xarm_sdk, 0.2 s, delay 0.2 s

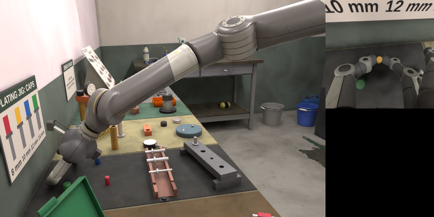R 958 -87 29, 65 -11 -75, -10 -99 6, 9, tips 0 -18 175, 30 108 170, 0 14 177, -30 106 171. Camera 687 592 425, -7 -95 -30, -100 9 -4
arm.set_servo_cartesian([958.2, -86.8, 28.6, 175.6, -40.8, -3.1])
arm.set_gripper_position(47)
arm.move_thumb(0.0, -18.3, 174.8)
arm.move_index(30.3, 107.7, 169.5)
arm.move_middle(0.0, 13.5, 177.3)
arm.move_ring(-30.3, 105.9, 171.2)

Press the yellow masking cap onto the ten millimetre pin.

arm.set_servo_cartesian([957.6, -87.6, 43.5, 175.6, -40.9, -3.1])
arm.set_gripper_position(0)
arm.move_thumb(0.0, 5.8, 163.1)
arm.move_index(30.3, 97.7, 175.8)
arm.move_middle(0.0, -23.5, 156.3)
arm.move_ring(-30.3, 100.4, 174.1)
